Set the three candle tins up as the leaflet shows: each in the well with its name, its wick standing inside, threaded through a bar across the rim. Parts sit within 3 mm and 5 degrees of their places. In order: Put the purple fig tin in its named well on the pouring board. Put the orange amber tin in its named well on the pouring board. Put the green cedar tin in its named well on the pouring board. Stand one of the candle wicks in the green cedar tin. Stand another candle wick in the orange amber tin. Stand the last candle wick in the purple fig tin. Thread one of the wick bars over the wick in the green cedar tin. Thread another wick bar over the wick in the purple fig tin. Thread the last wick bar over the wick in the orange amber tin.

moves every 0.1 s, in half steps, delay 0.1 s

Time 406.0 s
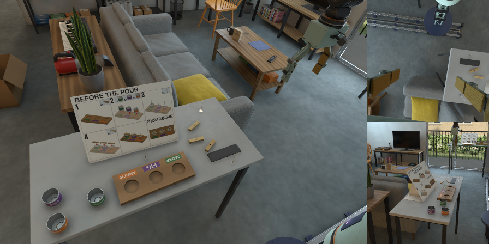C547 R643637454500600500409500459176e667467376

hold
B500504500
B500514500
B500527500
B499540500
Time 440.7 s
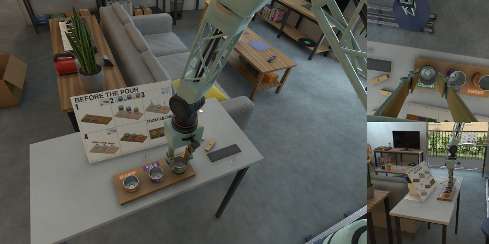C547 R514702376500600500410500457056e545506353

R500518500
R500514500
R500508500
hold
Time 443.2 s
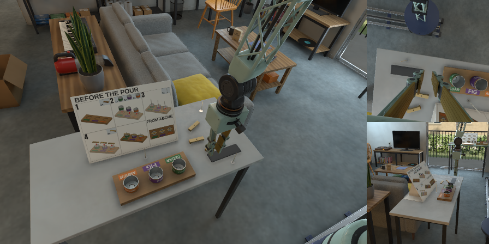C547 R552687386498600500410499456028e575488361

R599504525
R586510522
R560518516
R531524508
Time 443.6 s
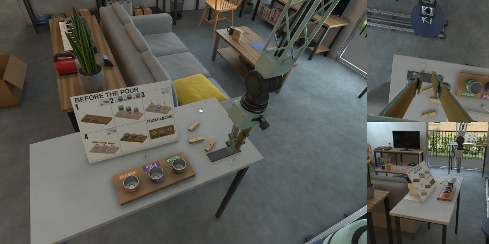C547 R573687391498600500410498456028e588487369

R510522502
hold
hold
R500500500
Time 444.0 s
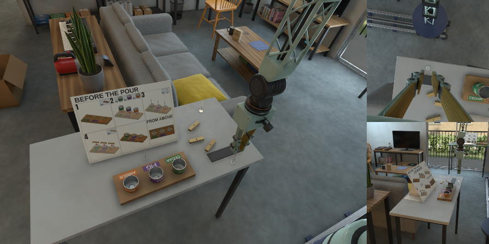C547 R577691392500600500410500456028e589490373

hold
hold
hold
R500508500
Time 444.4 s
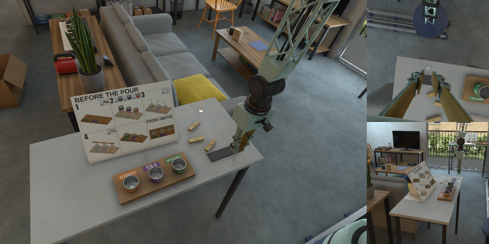C547 R577691392500600500410500456028e588490373

R502518499
R502530499
R502536499
R500534500
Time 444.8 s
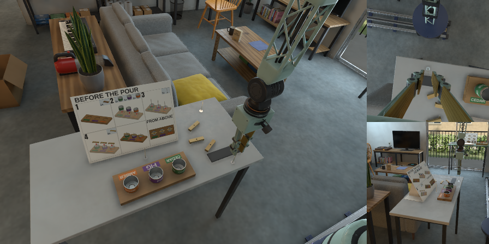C547 R577694392500600500410500456028e587493375

R500524500
R500512500
hold
R500502500
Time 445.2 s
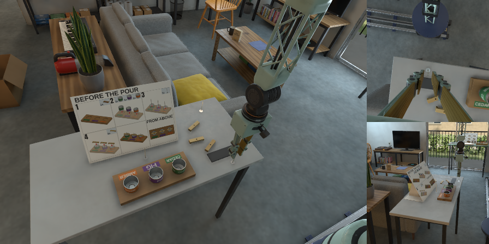C547 R577699392500600500410500456028e585498379

R500502500500500500472
hold
hold
hold
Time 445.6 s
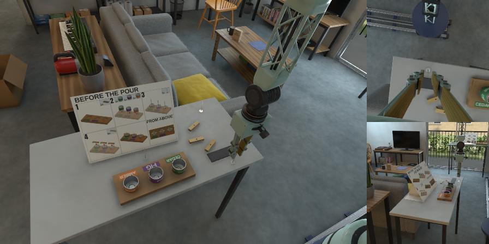C547 R577700392500600500410500456021e584498380

hold
hold
R500498500
R500488500
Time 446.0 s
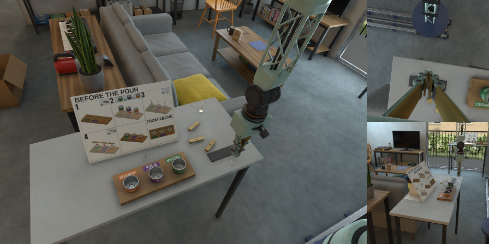C547 R577700392500600500410500456002e584498380

R497474499
R477462494
R453456488
R427458482
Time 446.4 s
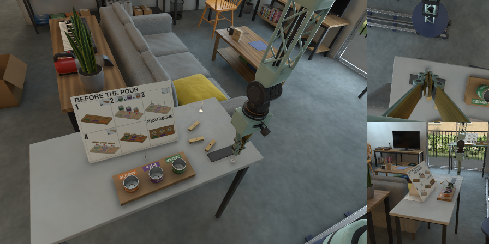C547 R574694391500600500410500457002e584492372

R410462479
R398468477
R397472475
R397476475
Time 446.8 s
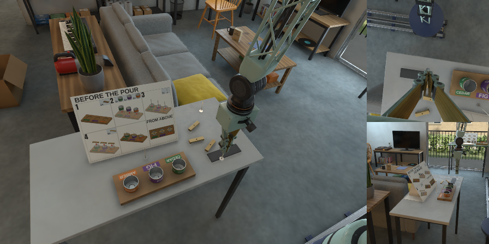C547 R555686387502600500410502456002e574488359

R397476475
R396476473
R397476475
R397480475
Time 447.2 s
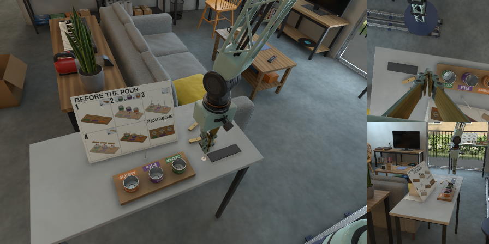C547 R534681382502600501410502456002e565487349

R402484477
R420498481
R443514487
R472526494
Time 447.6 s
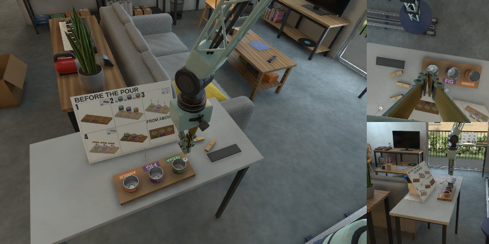C547 R517678378502600500410502456002e558489344

R490526498
R500516500
hold
R502502499
